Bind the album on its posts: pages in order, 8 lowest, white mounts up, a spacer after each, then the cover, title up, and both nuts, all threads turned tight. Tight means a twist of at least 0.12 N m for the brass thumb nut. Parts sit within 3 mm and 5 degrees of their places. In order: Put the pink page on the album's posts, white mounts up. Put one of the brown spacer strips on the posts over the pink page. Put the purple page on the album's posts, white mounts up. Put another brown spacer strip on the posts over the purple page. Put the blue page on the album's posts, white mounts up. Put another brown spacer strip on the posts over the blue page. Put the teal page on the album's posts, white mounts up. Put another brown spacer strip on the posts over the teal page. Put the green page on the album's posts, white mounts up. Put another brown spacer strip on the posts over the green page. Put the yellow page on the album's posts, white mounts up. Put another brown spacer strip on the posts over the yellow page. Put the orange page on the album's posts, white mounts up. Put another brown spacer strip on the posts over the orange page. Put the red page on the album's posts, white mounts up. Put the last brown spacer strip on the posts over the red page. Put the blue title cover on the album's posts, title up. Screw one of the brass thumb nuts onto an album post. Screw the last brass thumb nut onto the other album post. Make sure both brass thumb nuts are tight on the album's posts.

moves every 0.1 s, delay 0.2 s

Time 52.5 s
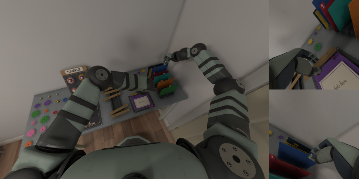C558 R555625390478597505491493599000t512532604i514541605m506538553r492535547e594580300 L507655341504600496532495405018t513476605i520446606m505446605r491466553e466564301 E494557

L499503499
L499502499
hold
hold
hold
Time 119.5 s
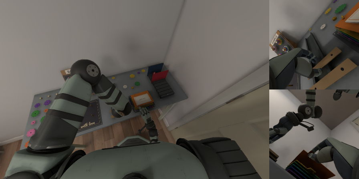C558 R507653310451500587502400500000t513535604i514544605m506538553r492536547e573642238 L467664313500600498549498413028t513481605i520441606m506440606r491466556e458558304 E494557

hold
R500501499497500499500 L501501499501504500500
R500504498492500498500 L502502498501507500500
R500507498488500497500 L502505498500508500500
R500508498486500496500t500507498i501492497 L502506498500507499500t500498500i500502500m500503500
R500507498488500496500t500502499i500497499e515493497 L501504499t500494500i500506500m500506500
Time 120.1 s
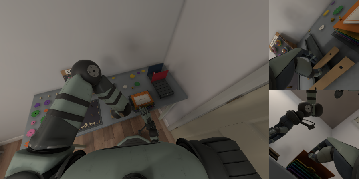C558 R507654310451505587501400506000t513535604i514544605m506538553r492536547e575641238 L468664313500600499545499411028t513481605i520441606m506440606r491466556e458559303 E494557

R500504498492500497500t500499500i500501500
Lt500495500i500506500m500506500
Ri500501500 Lt499500500i500506500m500506500
R500500497t500500499i500501500 Lt500497499i500502499m500502499
R501500494t500497500i499503500 Lt500495499r500500498
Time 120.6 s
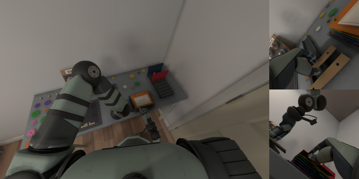C558 R507657310452522585496403523000t513533604i514546605m506538553r492536547e581638238 L468666313501600499539499408019t513477605i520446606m506445606r491466556e457560304 E494557

R503500488t500494500i499506500m500499502r500499502
R505498482499500500500m500498504r500498505 L500497499r500500497
R505491483496500499500m500499506r500498506 L500489499
R504484487491500497500m500500505r500499505 L499481499
R505478499487500496500m500500504r500499504 L499479499
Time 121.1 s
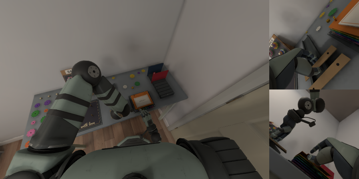C558 R508658306452523584495403523003t513528604i513551605m506537555r492535549e583637235 L468666313501600499539499408018t513476605i520446605m506446606r491466554e457560304 E494557

R506474510484501495500m500501503e528482508 L500482499
R509474526483501495500m500500502e525483514 L500489499
R512476538482502495500 L499496499
R514477544481503496500m500500501
R515478545481503496500
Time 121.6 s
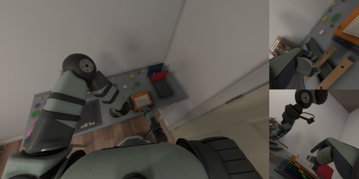C557 R512648308455545577490412546005t513527604i513552605m506537561r492534555e596629238 L468657313501600499539499408018t513476605i520446605m506446606r491466552e456552303 E494557

R515479545481503496500e515481536
R515479545481503496500e515476538
R514481542482503496500
R513483540484503496500
R512485537485503496500e515454541
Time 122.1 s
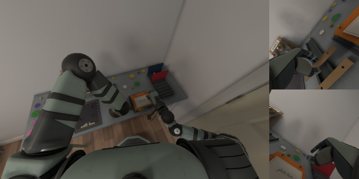C558 R520637331462572558487433573005t513527604i513552605m506537562r492534555e605620255 L468657313501600499539499408018t513476605i520446605m506446606r491466552e456551302 E494557

R512487534486503497500e510453539
R512488532487503497500e503459536 Lt501496499i499502500r500500499
R513488535486503497500e494467537
R514487540484503497500
R515490544482503496500
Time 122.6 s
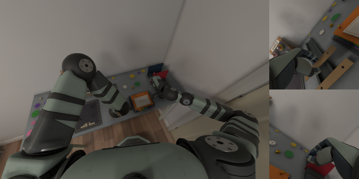C558 R527631350469586540487455588005t513527604i513552605m506537562r492534555e610599275 L468657313501600499539499408018t513476605i520446605m506446606r491466552e456552302 E494557

R516495546480503496500
R513501539482502496500
R509508527486502497500
R505510514491501498500
hold
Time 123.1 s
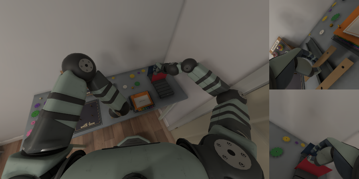C558 R535627372476596512490485598005t513527604i513552605m506537562r492534555e599588294 L468657312501600499539499408018t513476605i519446606m506446606r491466551e456551302 E494557

hold
hold
hold
hold
hold
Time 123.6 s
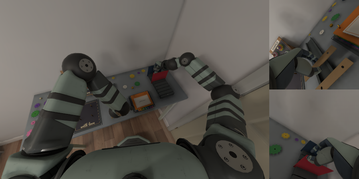C558 R536630375477597505491493599005t513527604i513552605m506537562r492534555e595587298 L468657312501600499539499408018t513476605i519446606m506446606r491466551e456551302 E494557

R498499499 L499500499
R498499499e496504502
hold
hold
hold
R499503499 L506497504500501500500
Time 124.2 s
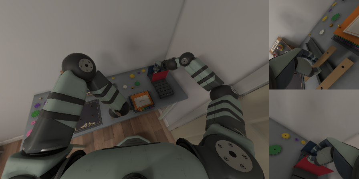C558 R536630376478597505491493599005t513527604i513552605m506537562r492534555e595588298 L468657312501600499539499408018t513476605i519446606m506446606r491466551e456551302 E494557

R499508499500500499500i500498500 L515493511
R500512499t500503501i501495500 L526488520500502499500e501493498
R500512499i501495500 L534485527500502499500e502494498
R500508498t500504500i501495500 L537484530500502499500e506494497
R499503498t500506500i501495500 L538486529500503498500
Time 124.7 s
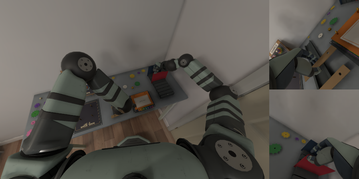C558 R536633376478597505491493599004t513527604i513551606m506537562r492534555e595589298 L474655317501600499538498407018t513476605i519446606m506446606r491466551e457550301 E494557

Ri500495500 L538488529500503498500
R499499499t499505500i500496499 L537491530500503499500e513509500
Rt500502499 L537498529500503499500e512520503
R499499499t501506497i501493497m500500499r500500499 L534506527500503498500e512530505
R499497499t501510496i502489496m500500497r500500497 L524513520e509530504
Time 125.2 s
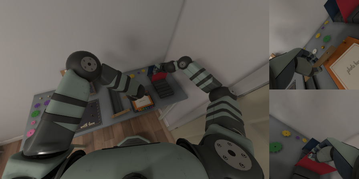C558 R536635376478598505491493599000t513533605i514545606m506537562r492534555e595590298 L494649333503600498533497406018t513476605i519446606m506446606r491466551e462549300 E494557

R499492499t501512496i502489496 L513514511500501499500e505525503
R498483499m500500497 L504509503e502515502
R498476499m500500497r500500498
R498476499t502510496r500500498 L499499499
R499481499i502489495m500500497r500500498 Lt499496499i500503499m499502499
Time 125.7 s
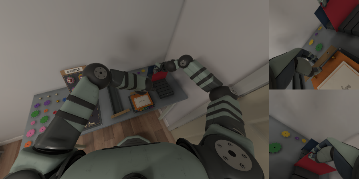C558 R536633376478597505491493599000t512534604i514544605m506537559r492534552e594589298 L505654342504600497530496405018t513476605i519446606m506446606r491466551e466561301 E494557

R499489499
Rm500500497r500500498
hold
hold
Ri501490496m500501499r500501499
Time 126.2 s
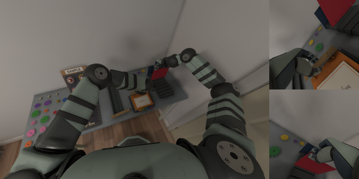C558 R536625376478597505491493599000t513534604i515543605m506537555r492534550e594585299 L506654343504600498530496405018t512476605i520446605m505446605r491466551e466561301 E494557

hold
L499499498
hold
Rr500501499
hold
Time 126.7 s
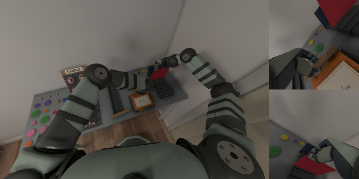C558 R536625376478598505491493599000t513534604i515544605m506538553r492534548e594585299 L506654342504600498530497405018t512476605i520447605m505446605r491466551e466561301 E494557

hold
L500499496500499500500
L501499494499497499500
L502501492499497499500
L501502493
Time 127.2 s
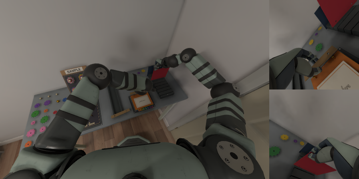C558 R536625376478598505491493599000t513534604i514544605m506538553r492535547e594585299 L506654342504600498531497405018t512476605i520446605m505446605r491466551e466561301 E494557

L500503495500499500500
L499504497
L499505498
L499504499
L499502499t501496499i500502500m500501500
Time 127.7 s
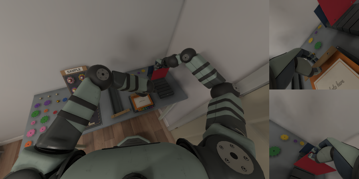C558 R536625376478598505491493599000t513534604i514544605m506538553r492535547e594585299 L507655340505600497534495406018t512476605i520447605m505446605r491466551e467562301 E494557

L499501499
hold
L499500499
hold
hold
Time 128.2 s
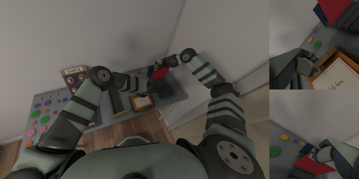C558 R536625376478598505491493599000t513534604i514544605m506538553r492535547e594585299 L507657340505600497534495406018t512476605i520446606m505445606r491466551e468564301 E494557

L500501498502500500500t501497499i500502499
L500502498504500501500t500499500i500501500m500501500
R500498498 L499502498t500501500i500499500m500499500
R499497498501501500500 L499501499502500500500
R498495496503501501500 L499500499501500500500t500501500i500499500m500498500
R497495494505500501500 L498498498t500499500m500499500
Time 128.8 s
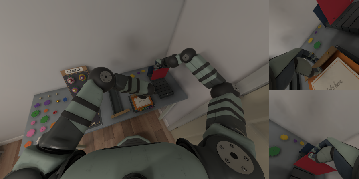C558 R536625376478598505491493599000t513534604i514544605m506538553r492535547e594585299 L507658340504600500534499406019t513477605i520446606m505445606r491466551e469564301 E494557

R496495489507500502500 L497490497t500502500i500498500m500498500
R494496484509500502500e513511486 L494482493t500505500i500495500m500496500
R491497478512500503500 L484480482500499500500t500504500r500500502
R489500474514500504500 L472483470500498501500t500502500r500500503
R487503471516501505500 L463491462r500500503e480483502
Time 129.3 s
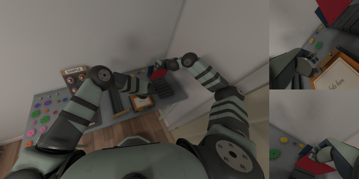C558 R535623372476596515492483598000t513534604i514544605m506538553r492535547e598587295 L506655339504600501534500406024t512479605i520443606m505442606r491466551e468562301 E494557

R486504469518500506500 L461499459499498501500e488483499
R487505470517500506500e516521468 L463504462r500500501e498483496
R490505473515500505500e509524472 L468505466499498501500e503488497
R490506475514500505500e501530475 L470507468e501498499
R489507475515500505500e493539475 L468510467499499501500e500507502
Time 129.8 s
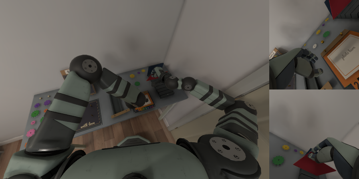C558 R528624359468585541495456589000t513534604i514544605m506538553r492535547e609595281 L489651321503600500537499407029t512481605i520440606m505440606r491466555e461552301 E494557

R489507475516501505500 L468513466499499501500e506510501
R489508473518501505500 L473516472500499501500e517510498
R488510470519501505500 L481518479500499501500e518513498
R488511468520502505500 L490513488
R487511468521502506500
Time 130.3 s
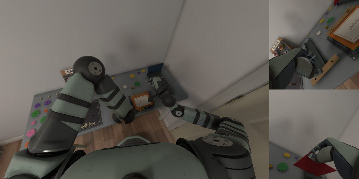C558 R523627347461568561501433575000t513534604i514544605m506538553r492535547e605613268 L473657305502600499539499408029t512481605i520440606m505440606r491466555e465554301 E494557

R486511468521501506500
R486511468520501506500e478524474
R486511469520501506500e476523475 L499500499
R486512469520501506500t503510496r500501500
R485512468520500506500
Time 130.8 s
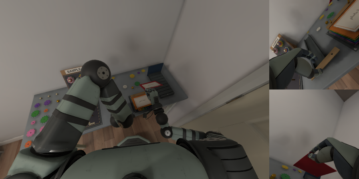C558 R517632331457538582510412547000t513534604i514544605m506538553r492535547e594629255 L470660302501600499539499408029t512481605i520440606m505440606r491466555e467557301 E494557

R484513467519500506500e468519475
R483516463514500504500e467517466 L499499499500499500500
R481520458508500502500e469512461
R483521463504500501500e474508468 L500499498500500500500
R488520473e478505475
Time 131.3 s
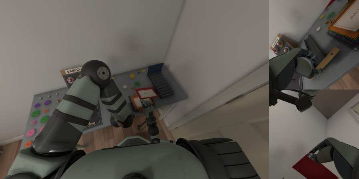C558 R509639314456506590519403516000t514534604i514544605m506538553r492536547e579639242 L470660302501600499540499408029t512481605i520440606m505440606r491466555e467557301 E494557

R493513486e487502485
R497506495
hold
R500499499
hold
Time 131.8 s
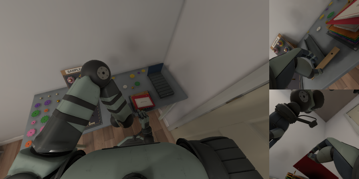C557 R504647303456503590520403513000t514534604i514544605m506538553r492536547e570642231 L471660303501600499540499408029t512481605i520440606m505440606r491466555e467557301 E494557

R500499499t500510497
hold
R501499500 L500500500
hold
hold
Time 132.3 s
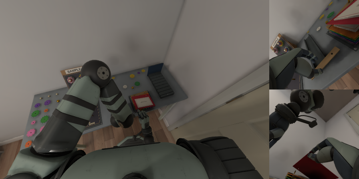C558 R504647303456503590520403513000t514534604i514544605m506538553r492536547e570642231 L470660302501600499540499408029t512481605i520440606m505440606r491466555e467557301 E494557

L499500499
hold
R499500500501499499500 L499502498
R499501502503498496500 L499506498
R499502505505497493500 L499509498
R498502509507496491500 L499512499500499500500
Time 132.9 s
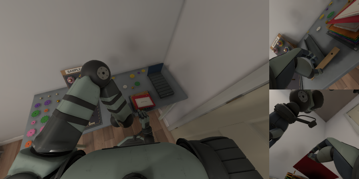C558 R504647303455502590520403513000t514534604i514544605m506538553r492536547e571642231 L470661303501600499540499408029t512481605i520440606m505440606r491466555e467557301 E494557

R496503511507495491500 L499512499t500497500i500505500m500504500
R496504509 L500507499t500494500i500507500m500506500
R497505505501499498500 L499502499i500508500m500506500
R498506501 Lt500495500i500508499m500506499
R499507500 Lt500500499i500504499m500506499
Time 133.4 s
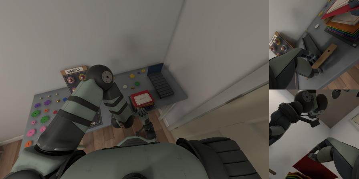C558 R503648307450500587507400504000t514534604i514544605m506538553r492536547e574641238 L470666302501600499541499409023t512479605i520444606m505443606r491466555e468562301 E494557

R500507499 Lt501497499i499503499m500502499
R500507500 Lt501494498i499503499r500500499
R499506500 L500499499t501493499r500500498
R499504500 L500495499
L500487499t500495499r500500498
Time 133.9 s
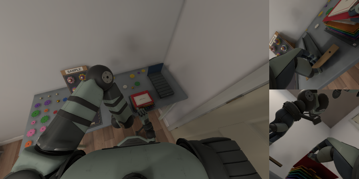C558 R503652308450500587507400504000t514534604i514544605m506538553r492536547e571642238 L470666302501600499541499409018t512478604i520449606m505447605r491466555e468562301 E494557

L499481499
L500479499
L499483499
L500491499
hold
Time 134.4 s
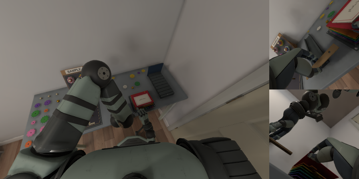C558 R503653309450500587507400504000t514534604i514544605m506538553r492536547e570643238 L470659302501600499541499409017t512477604i520448606m505447605r491466552e467556301 E494557

hold
hold
R500500499497500498500 L506496507499500500500
R500502498493500497500 L514492517
R500505499489500495500 L523488528498501500500
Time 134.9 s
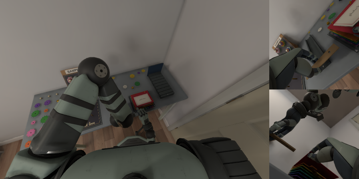C558 R503653309450501587506400504000t514534604i514544605m506538553r492536547e570643238 L470657302500600499541498409017t512477604i520448606m505447605r491466552e467554300 E494557

R499506498487500495500t500508497i501492497 L529486535497501500500
R500504498489500496500t500503499i500497499 L532485540497501499500
R500502498494500497500t500499500i500501500 L534486541497501499500
R499501499 L534488541497501499500e504503500
R499500499t500499500i500501500 L535491541498502499500e504515504
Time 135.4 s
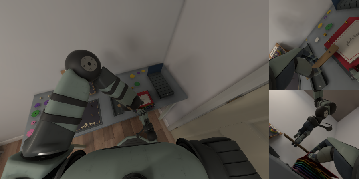C558 R503656308451520585499403523000t513534604i514544605m506538553r492536547e577640239 L484651319501600494539494408017t512477604i520448606m505447605r491466552e462547300 E494557

R500500497i500501500 L532498540498501499500e508523505
R501499494t501497500i500503500 L529505537498501499500e512531505
R503499487499499500500t500495500i499506500m500499503r500499502 L522512528498501499500e511532504
R505498482m500498504r500499504 L513515516e508529503
R505491482496500499500m500498504r500499504 L505510507e504519502
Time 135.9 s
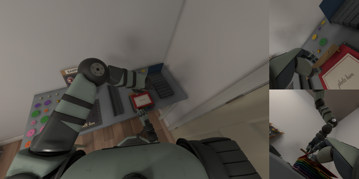C558 R503656307451521585498403524000t513531605i514547605m506538553r492536547e579639238 L502650340502599489537489408017t512477604i520448606m505447605r491466552e466555301 E494557

R503485486492500497500m500500505r500499505e521490494 L501504501
R502483493491500496500r500499504e521489497
R500485496492500497500r500499503 L499499499500500500500
R499490498495500498500m499500502r500499502
hold
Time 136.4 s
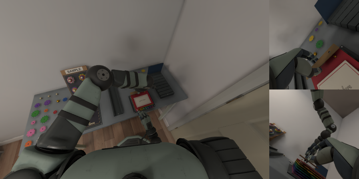C558 R505651300452533581495406534004t513527605i513552606m506536560r492534554e587635235 L504654343502599489537489408017t512477604i520448606m505447605r491466552e467563302 E494557

Rm500500502
hold
Lt502495499
hold
Rt499498500i500502500
Rt499491502i500511502m499501510
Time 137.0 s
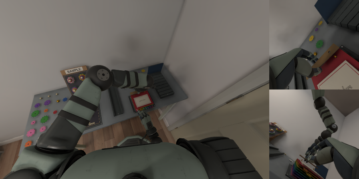C558 R505650300452536580494407537004t513527605i513552606m506536562r492533555e589634235 L504654343502599489537489408017t512477604i520448606m505447605r491466552e467563302 E494557

Rt499478502i500523502m498510528
Rt500469499i503530499m497531539
Rt501471497i506526497m500546531
Rm501539516
Ri504509498m502525503
